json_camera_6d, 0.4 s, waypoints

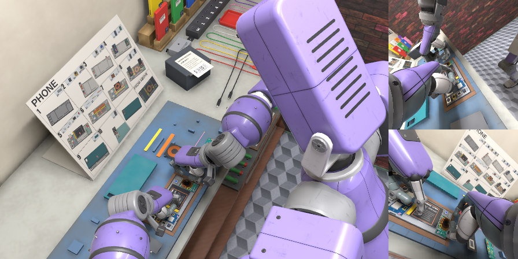R -21 135 1203, -3 61 79, -85 -43 30, 7, tips 18 31 106, 18 62 108, 6 44 74, -10 40 66. L -85 235 1125, -1 65 76, -47 66 -58, 0, tips 33 -78 94, 29 -109 121, 5 -40 64, -10 -38 59. Base. Camera 1057, 0 -63 -78
{"right": {"position": [-0.021, 0.135, 1.203], "rotation": [-0.527, 0.662, -0.533, -0.850, -0.431, 0.304], "gripper": 0.007, "thumb": [0.018, 0.031, 0.106], "index": [0.018, 0.062, 0.108], "middle": [0.006, 0.044, 0.074], "ring": [-0.010, 0.040, 0.066]}, "left": {"position": [-0.085, 0.235, 1.125], "rotation": [0.882, 0.363, -0.300, -0.471, 0.664, -0.580], "gripper": 0.000, "thumb": [0.033, -0.078, 0.094], "index": [0.029, -0.109, 0.121], "middle": [0.005, -0.040, 0.064], "ring": [-0.010, -0.038, 0.059]}, "base": [0.000, 0.000, 0.000]}

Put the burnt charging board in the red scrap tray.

{"right": {"position": [-0.021, 0.138, 1.208], "rotation": [-0.525, 0.662, -0.534, -0.851, -0.429, 0.304], "gripper": 0.007, "thumb": [0.017, 0.030, 0.107], "index": [0.018, 0.062, 0.108], "middle": [0.006, 0.043, 0.073], "ring": [-0.010, 0.041, 0.065]}, "left": {"position": [-0.085, 0.235, 1.125], "rotation": [0.886, 0.360, -0.292, -0.463, 0.669, -0.581], "gripper": 0.000, "thumb": [0.033, -0.078, 0.094], "index": [0.029, -0.109, 0.121], "middle": [0.005, -0.040, 0.063], "ring": [-0.010, -0.038, 0.059]}, "base": [0.000, 0.000, 0.000]}
